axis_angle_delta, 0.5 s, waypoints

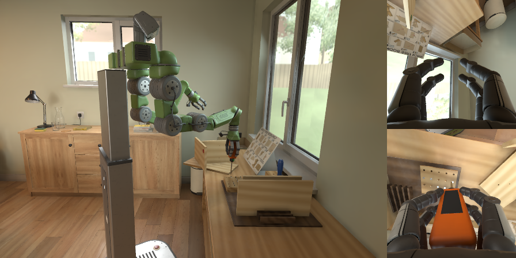R 561 -113 931, -2 -1 -100, 34 94 -2, 28, tips 18 -21 144, 18 23 145, -18 27 146, -18 -24 145. L 626 355 1175, 75 16 -64, -21 98 0, 30, tips 19 23 146, 18 -23 146, -18 -23 146, -18 23 146. Base. Camera -315 -1142 1362, 49 85 -20, 87 -50 1

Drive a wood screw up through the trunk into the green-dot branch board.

right position: -0.1 0.0 -0.4; rotation: 0.34 -0.94 0.06 0.7; gripper: 1.4; thumb: -0.1 3.5 -1.9; index: 0.4 -4.9 -3.2; middle: 0.5 -5.2 -3.1; ring: 0.4 4.9 -3.2
left position: 0.0 0.0 0.0; thumb: 0.0 0.0 0.0; index: 0.0 0.0 0.0; middle: 0.0 0.0 0.0; ring: 0.0 0.0 0.0
base: 0.0 0.0 0.0
